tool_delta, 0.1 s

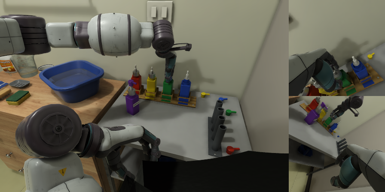R -19 395 248, 35 92 -17, 68 -12 72, 50, tips 22 23 154, 30 93 155, 6 93 154. L 115 374 719, 1 100 0, -25 0 -97, 42, tips 21 -27 153, 29 -90 155, 6 -89 154. Base. Camera 1306, -1 57 82, 100 2 0

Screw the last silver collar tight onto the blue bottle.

R500500500500500500501t500500500i500499500m500500500 L500500484500500500499t500500500i500500500m500500501 B500500500
